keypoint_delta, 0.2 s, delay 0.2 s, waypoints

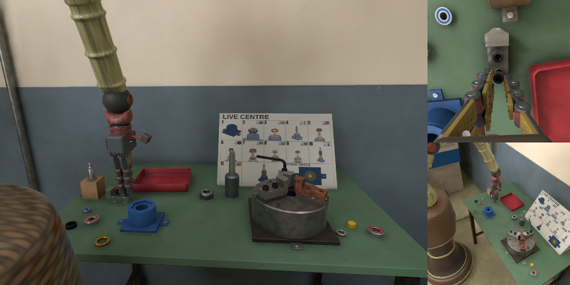R -283 362 755, 0 100 0, 14 0 99, 15. Base. Camera 1168, 0 28 96, 100 1 0

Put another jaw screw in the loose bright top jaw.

R500506500498500489502500511 B500500500
